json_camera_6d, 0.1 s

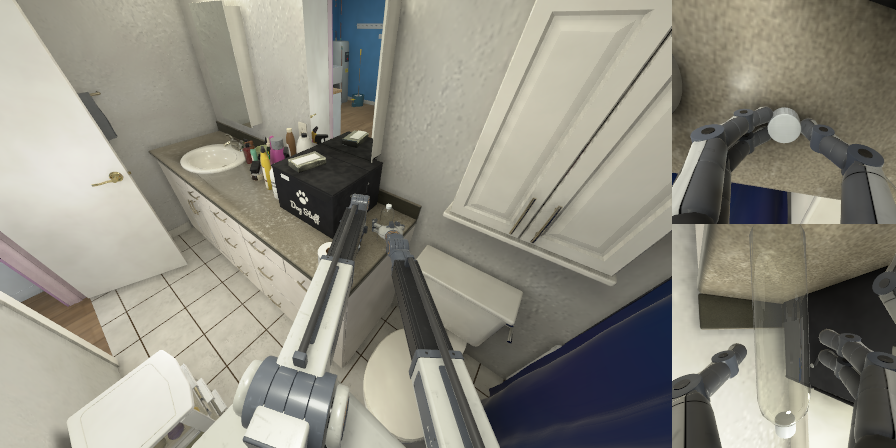R 221 -3 1019, 4 -35 94, -100 -2 3, 74, tips 0 -47 145, 12 43 147, -12 44 147. L 94 100 1057, 0 75 66, 50 -57 65, 27, tips 0 25 146, 12 -19 146, -12 -20 147. Camera 790, 0 -75 -66
{"right": {"position": [0.221, -0.003, 1.019], "rotation": [-0.005, 0.937, 0.349, -0.999, -0.018, 0.033], "gripper": 0.074, "thumb": [0.000, -0.047, 0.145], "index": [0.012, 0.043, 0.147], "middle": [-0.012, 0.044, 0.147]}, "left": {"position": [0.094, 0.100, 1.057], "rotation": [-0.868, -0.326, 0.374, 0.496, -0.574, 0.652], "gripper": 0.027, "thumb": [0.000, 0.025, 0.146], "index": [0.012, -0.019, 0.146], "middle": [-0.012, -0.020, 0.147]}}

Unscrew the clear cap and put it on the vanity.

{"right": {"position": [0.222, -0.003, 1.019], "rotation": [-0.005, 0.937, 0.349, -0.999, -0.018, 0.033], "gripper": 0.093, "thumb": [0.000, -0.056, 0.145], "index": [0.012, 0.054, 0.146], "middle": [-0.012, 0.054, 0.147]}, "left": {"position": [0.095, 0.101, 1.058], "rotation": [-0.868, -0.326, 0.374, 0.496, -0.574, 0.652], "gripper": 0.033, "thumb": [0.000, 0.029, 0.146], "index": [0.012, -0.023, 0.146], "middle": [-0.012, -0.024, 0.147]}}
